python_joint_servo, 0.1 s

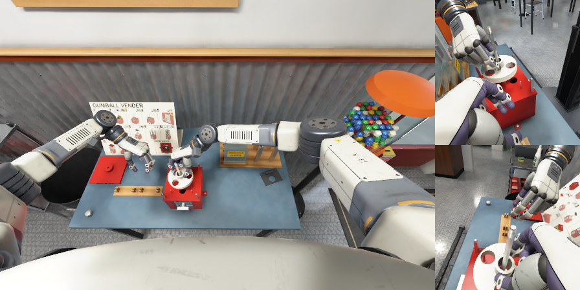R joints 64 9 -101 73 111 -38 -22, 414 148 228, -46 13 -88, 26 96 0, 15, tips 15 26 124, 16 67 125, 7 45 63, -10 43 56, -22 42 51. L joints 45 47 -62 64 110 -90 -78, 437 307 223, -46 -1 -89, 4 100 -3, 35, tips 15 -22 124, 24 -72 126, 7 -72 125, -10 -40 66, -22 -39 59. Torso joints 945. Base. Head 0 56. Camera 121 0 865, 56 0 -83, 0 -100 0
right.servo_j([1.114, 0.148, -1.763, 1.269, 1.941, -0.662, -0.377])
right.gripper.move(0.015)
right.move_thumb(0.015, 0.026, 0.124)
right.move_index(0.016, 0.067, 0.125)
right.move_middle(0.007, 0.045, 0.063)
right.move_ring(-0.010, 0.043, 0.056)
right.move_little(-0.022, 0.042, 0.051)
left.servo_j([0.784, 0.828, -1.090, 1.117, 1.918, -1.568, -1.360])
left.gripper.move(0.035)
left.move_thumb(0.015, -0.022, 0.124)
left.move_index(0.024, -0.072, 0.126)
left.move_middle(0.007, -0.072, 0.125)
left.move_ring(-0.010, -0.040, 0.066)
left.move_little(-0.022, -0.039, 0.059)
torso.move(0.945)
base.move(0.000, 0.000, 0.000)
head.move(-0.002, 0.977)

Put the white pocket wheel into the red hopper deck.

right.servo_j([1.110, 0.146, -1.762, 1.264, 1.940, -0.662, -0.381])
right.gripper.move(0.001)
right.move_thumb(0.016, 0.039, 0.121)
right.move_index(0.017, 0.055, 0.122)
right.move_little(-0.021, 0.042, 0.051)
left.move_thumb(0.015, -0.021, 0.124)
left.move_little(-0.021, -0.039, 0.059)
head.move(-0.003, 0.977)
